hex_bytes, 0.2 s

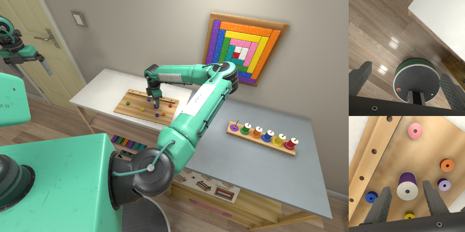R -98 699 678, -1 100 0, 41 1 -91, 51. L -626 458 614, 0 100 0, 98 0 17, 110. Base. Camera 753, 2 77 63, 100 -2 0

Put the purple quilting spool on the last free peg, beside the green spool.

7FB7FF858800800800889800800800800800800000800800800
